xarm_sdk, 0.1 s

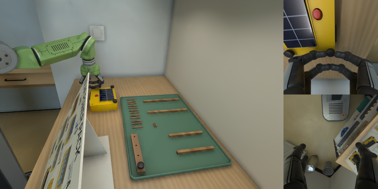R 377 -91 1058, 0 0 -100, 0 100 0, 126, tips 18 -74 147, 18 74 147, -18 74 147, -18 -74 147. L 36 564 850, -20 15 -97, -61 -79 0, 15, tips 18 15 130, 18 -17 130, -18 -6 130, -18 6 130. Base. Camera 744 175 1237, -58 65 -49, 73 68 5
right.set_servo_cartesian([377.3, -91.0, 1057.7, -179.9, -0.1, 180.0])
right.set_gripper_position(850)
right.move_thumb(18.4, -73.9, 146.7)
right.move_index(18.4, 73.7, 146.7)
right.move_middle(-18.4, 73.7, 146.7)
right.move_ring(-18.4, -73.7, 146.7)
left.set_servo_cartesian([35.7, 564.1, 849.5, 179.9, 14.6, -37.8])
left.set_gripper_position(103)
left.move_thumb(18.1, 14.7, 130.1)
left.move_index(18.4, -16.6, 130.2)
left.move_middle(-18.4, -5.8, 130.2)
left.move_ring(-18.4, 5.6, 130.4)
base.move(0.0, 0.0, 0.0)

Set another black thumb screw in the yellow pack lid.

right.move_ring(-18.4, -73.6, 146.7)
left.set_servo_cartesian([42.4, 568.2, 848.8, 180.4, 14.6, -67.2])
left.set_gripper_position(3)
left.move_thumb(18.2, 8.1, 126.4)
left.move_index(18.4, -4.4, 124.0)
left.move_middle(-18.4, 5.3, 123.2)
left.move_ring(-18.4, -5.5, 123.4)
base.move(0.0, 0.1, 0.0)
